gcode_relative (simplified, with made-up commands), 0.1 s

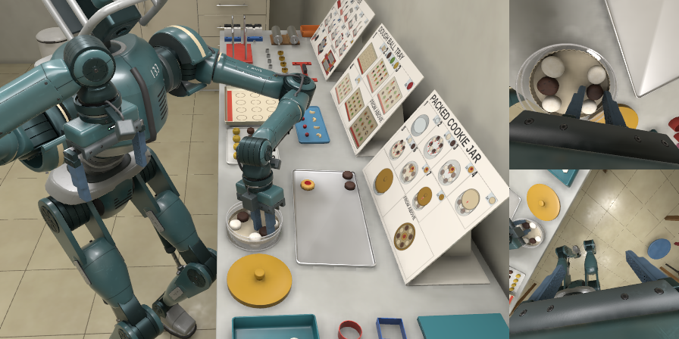R 324 -230 330, 0 0 -100, 0 -100 0, 110. L 430 75 37, 17 -2 -99, 98 -10 17, 32. Base. Camera 888 -596 821, -47 65 -60, 80 60 1

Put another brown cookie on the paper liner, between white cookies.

T2 G91 G1 X0.0 Y0.0 Z4.4
